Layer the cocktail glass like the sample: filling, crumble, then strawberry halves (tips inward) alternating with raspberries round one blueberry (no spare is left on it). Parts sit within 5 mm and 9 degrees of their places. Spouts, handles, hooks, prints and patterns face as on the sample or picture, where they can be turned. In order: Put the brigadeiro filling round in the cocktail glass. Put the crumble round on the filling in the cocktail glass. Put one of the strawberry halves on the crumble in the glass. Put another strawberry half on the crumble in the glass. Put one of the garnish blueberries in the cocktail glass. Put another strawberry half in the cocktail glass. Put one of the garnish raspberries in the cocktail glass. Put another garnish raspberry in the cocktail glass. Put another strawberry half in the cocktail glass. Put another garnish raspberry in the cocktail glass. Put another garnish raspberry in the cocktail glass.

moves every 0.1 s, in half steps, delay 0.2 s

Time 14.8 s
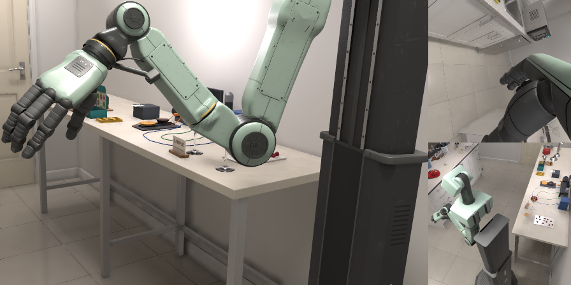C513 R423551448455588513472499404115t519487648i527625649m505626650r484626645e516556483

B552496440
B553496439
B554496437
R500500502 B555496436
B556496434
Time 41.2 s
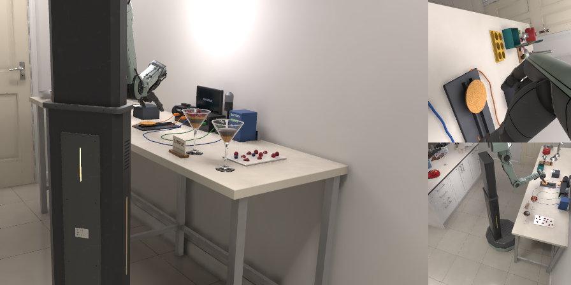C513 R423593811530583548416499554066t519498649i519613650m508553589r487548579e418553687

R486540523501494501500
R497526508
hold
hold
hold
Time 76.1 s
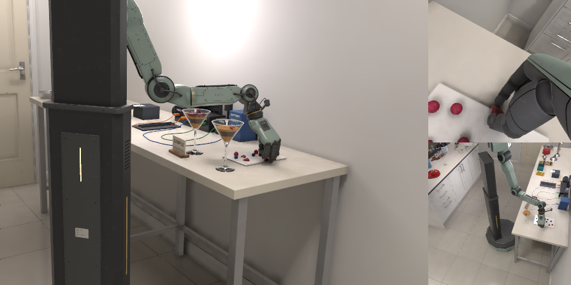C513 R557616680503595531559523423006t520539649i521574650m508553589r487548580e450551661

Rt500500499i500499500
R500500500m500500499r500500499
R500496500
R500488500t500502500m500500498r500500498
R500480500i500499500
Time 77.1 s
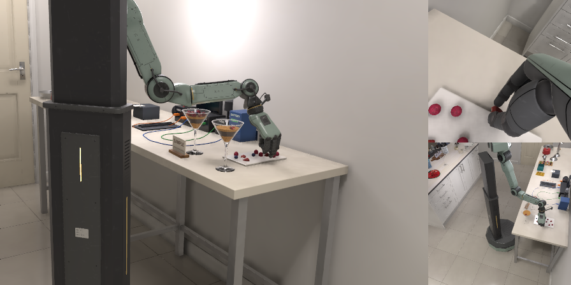C513 R557610679503595531560523423003t520540648i521572650m508553587r487548577e450551661

Rt500502500
hold
R500496500
R499482499
R496464498500502500500
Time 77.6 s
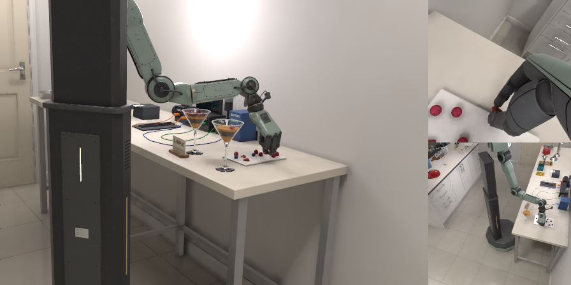C513 R557609679503595531559523423003t520541649i521572650m508553587r487548577e450551661

R488448495500504500500i500499500
R477440489500504497500
R464432481500506497500
R455426473499510496500
R448422466499510493500
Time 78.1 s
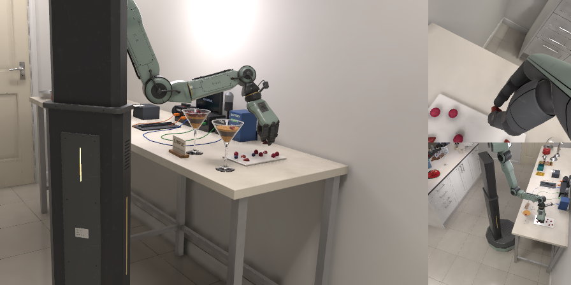C513 R553596678505595531558523421003t520541649i521572650m508553587r487548577e448552660

R444422461499510493500
R442426456500510494500
R439434450500510494500
R432444448499512493500
R431454449498514494500
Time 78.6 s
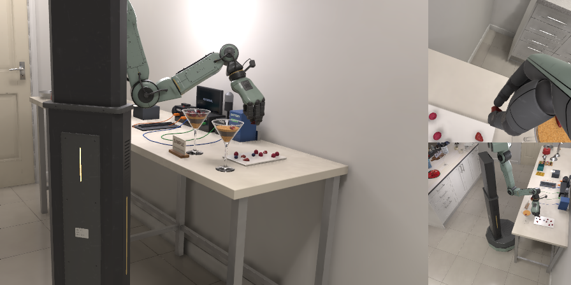C513 R538575667515594530551519416003t520541649i521572650m508553587r487548577e437556657

R435470454499512496500
R443486463499510496500
R462510475499508499500
R481528488
R495522494500502500500
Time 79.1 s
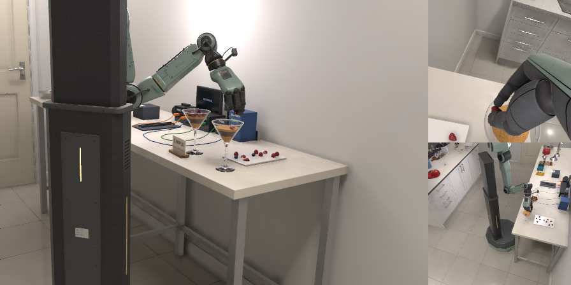C513 R522567655523593527543515411003t520541649i521572650m508553587r487548577e423559653

R499508499
hold
R500500500499500501500
hold
hold
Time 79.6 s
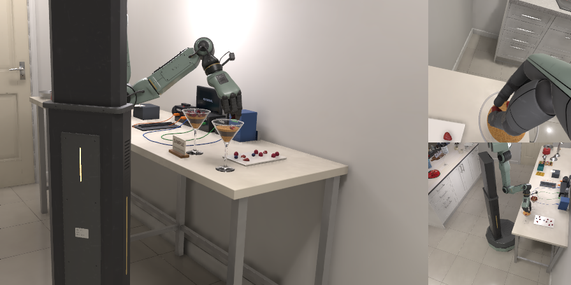C513 R520571654524593527541515410003t520541649i521572650m508553587r487548577e418559652

R500510500
R500522500
R499524499
R499520499t500501500i500499500
R500510500
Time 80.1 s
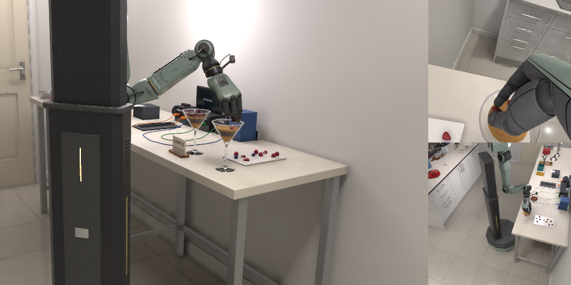C513 R520574654523594526541515410003t520541649i521572650m508553587r487548577e417559652

Rt500499500i500501500
R500500500
Rt500499500i500501500
R500500500t500497500i500502500
Rt500497500i500503500m500500501r500500501
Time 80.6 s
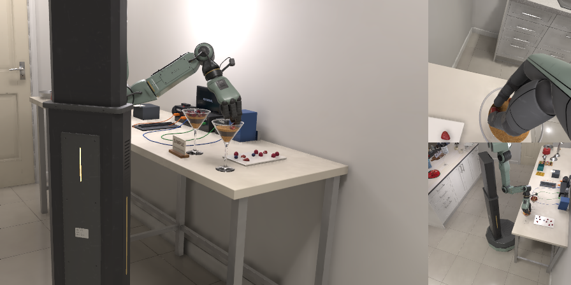C513 R520576654523594526541515410004t520540649i521573650m508553587r487548577e416559651

Rm500500502r500500502
hold
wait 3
R500488500
R500476500t500499500i499501500
R505462503500498500500
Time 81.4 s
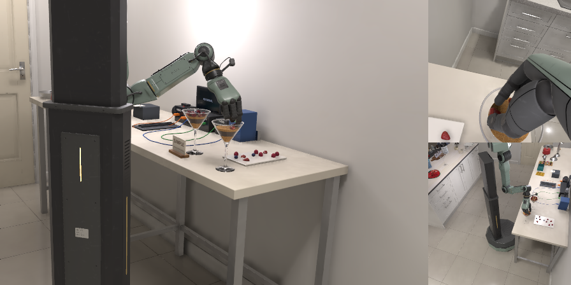C513 R520576654523594526541515410008t519537649i521576650m508553589r487548579e416559651

R514456509499496501500
R541476525494490505500t500499500
R564506542488484511500
R572530554484484515500
R567544561484488515500
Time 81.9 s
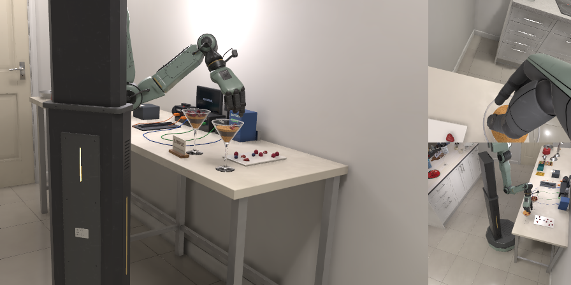C513 R524567656521594525544514411010t519536649i521576650m508553589r487548579e425559653

R556554566483492517500
R543558566482496519500
R535558563482498519500
R529558560483498517500
R522554555485498516500
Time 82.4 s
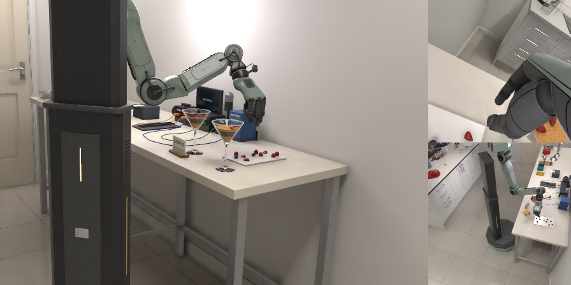C513 R540580672503599510551508415010t519536649i521576650m508553589r487548579e444553663

R517550552485498516500
R510544547485496516500
R506542546483492517500
R503542543482490516500
R499542538484488515500
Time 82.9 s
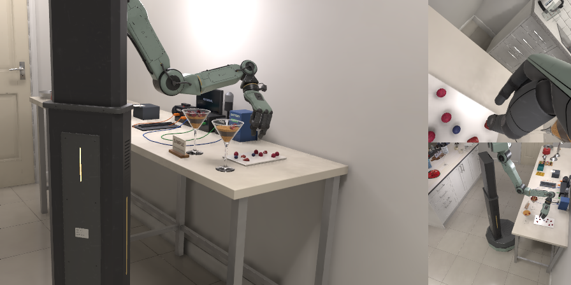C513 R545594686485599494552503415010t519536649i521576650m508553589r487548579e458545674

R496544528487488512500
R495544518493492507500
R495534507497496503500
hold
hold
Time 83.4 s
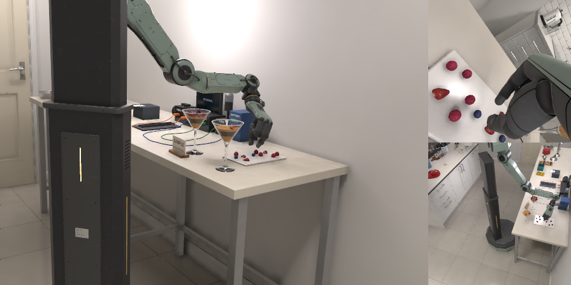C513 R545607695474594478560498420010t519536649i521576650m508553589r487548579e466537684

hold
hold
R500516503
R500530503
R501532501
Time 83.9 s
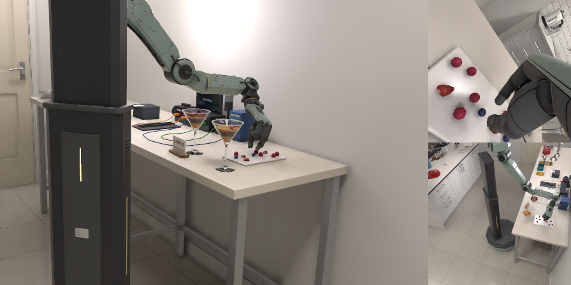C513 R544608695474594478561498420010t519536649i521576650m508553589r487548579e466536685

R500524500500498500500
R500512500
R499504501
hold
Rt500503500i500498500
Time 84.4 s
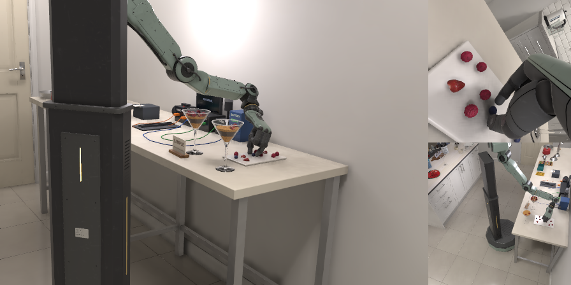C513 R544615695474594477561498421010t519536649i521576650m508553589r487548579e468534686

Rt500506500i501494500
hold
Rt500505500i501494500
Rt500505500i500494500
Rt500505500i500496500
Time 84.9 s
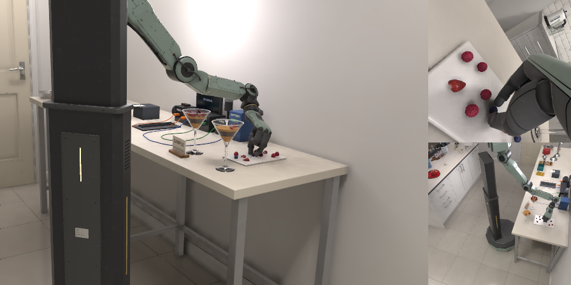C513 R544615695474594478561498421003t519540649i521572650m508553589r487548579e468534686

R500500497t500501499i500499499
R506500489m500499499r500500499
R514500482i500499499
R520500477m500500498
R523500472r500500499
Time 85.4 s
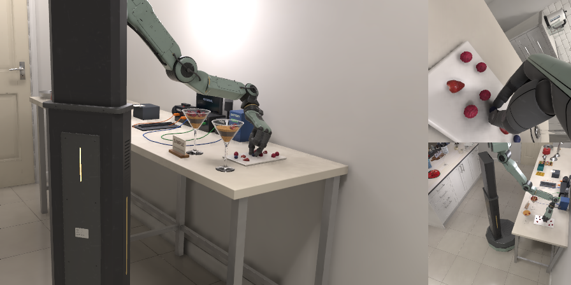C513 R545615694474594478561498421000t519542649i521569650m508553589r487548579e468534686

R523500469
R522500470
R522500470
R523500472
R520500474
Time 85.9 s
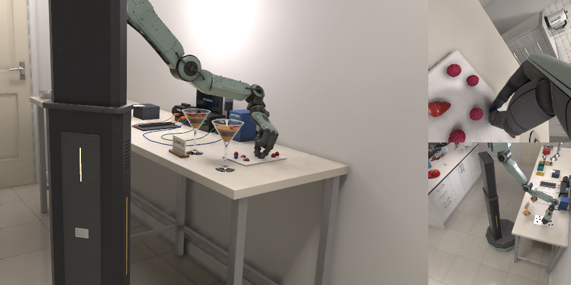C513 R551615687474594478561498421000t519542648i522569650m508553587r487548578e472533683

R514500480
R509500489
Rt500499500i500501500
R500500500
Rt500498500i500501500
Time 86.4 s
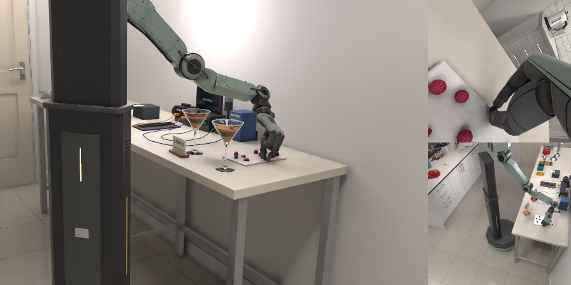C513 R556615681474594478561498421000t519542648i522569650m508553587r487548578e475531681

Ri500502500
Rt500497500i499504500
Rt500495500i499506500m500500501r500500501
Rm500500502
Rr500500502
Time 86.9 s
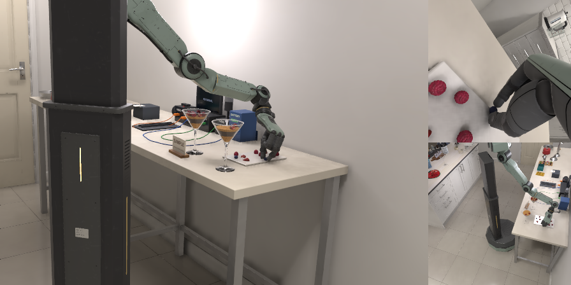C513 R556615681474594478561498421004t519540648i521571650m508553587r487548578e475531681

R500498500501500501500r500500501
R500488500503500503500i500501500
R500480500507500505500
R500482500512500508500
R499490499515500511500
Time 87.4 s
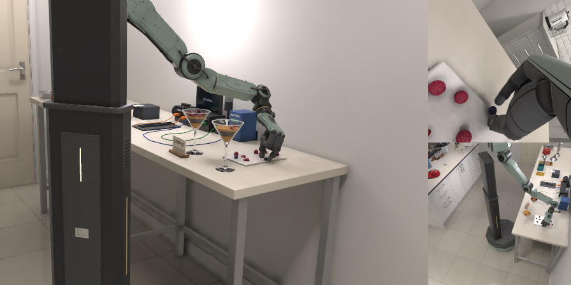C513 R556614681473594479561500421010t519536648i521576650m508553589r487548579e475531680

R499496499513500512500
R500496500511500509500
hold
R500498500501500501500
hold
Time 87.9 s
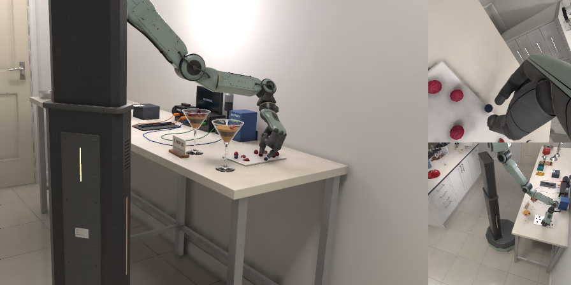C513 R555611681465593489561514422010t519536648i521576650m508553589r487548579e476531677

hold
R503512495
R506522492
R505522493
R502518496
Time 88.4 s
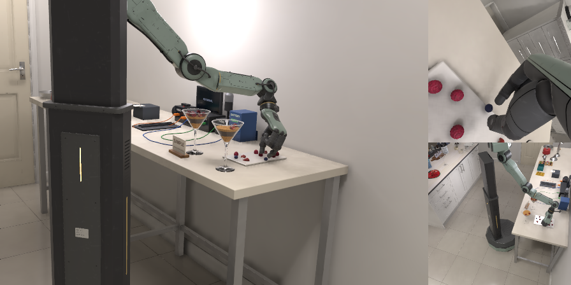C513 R555612681464593490561515422010t519536648i521576650m508553589r487548579e477531677

R501512499
hold
hold
Rt501501500i500499500
Rt500504500i500495500
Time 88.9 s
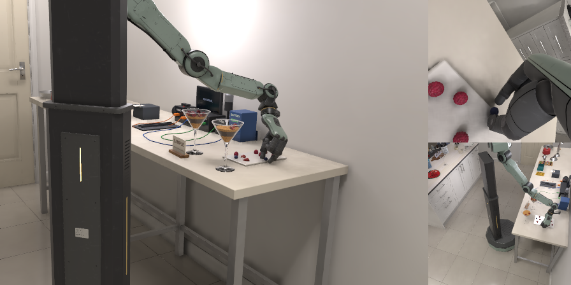C513 R556616680464593490561515422010t519536648i521576650m508553589r487548579e480528677

hold
Rt500504500i500495500
Rt500504500i500495500
Rt500504500i500495500
Rt501500500i500499500
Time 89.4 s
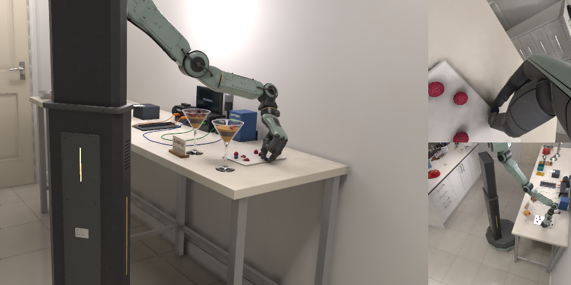C513 R556616680464593490561515422004t519540648i521571650m508553589r487548579e479528677

Rm500500499r500500499
Ri500500499
R499494501t500501499
R500488500t500503499i501498499m500500499r500500499
R500482500
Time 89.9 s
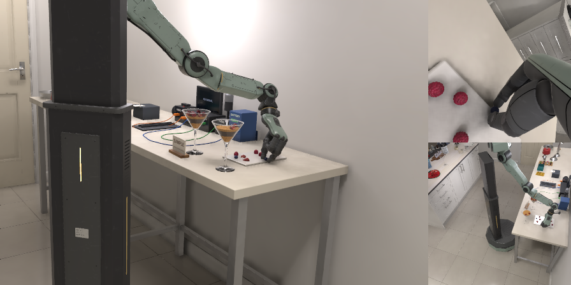C513 R556616680464593490561515422003t520539649i521570650m508553588r487548579e479528677

R499478499
R499474499t500502500i500498500
R499472499
R500482500
hold
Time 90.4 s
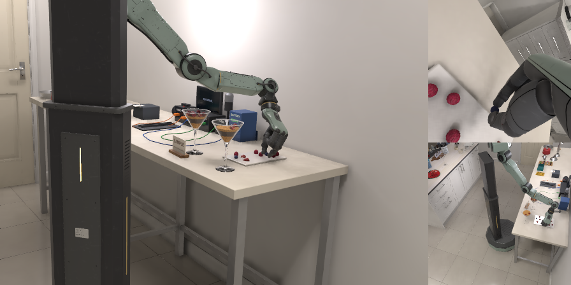C513 R556610680465593490561515422003t520540648i522570650m508553588r487548578e477531676

hold
hold
R500482500
R497460497
R492446491500496500500
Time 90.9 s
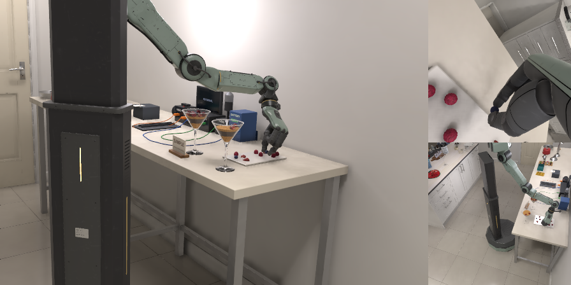C513 R556608680464593490561515422002t520540649i522570650m508553588r487548578e476531676

R484442482497492500500
R479438473496490498500
R475438469496486498500
R471438464496482498500
R465438461496480498500
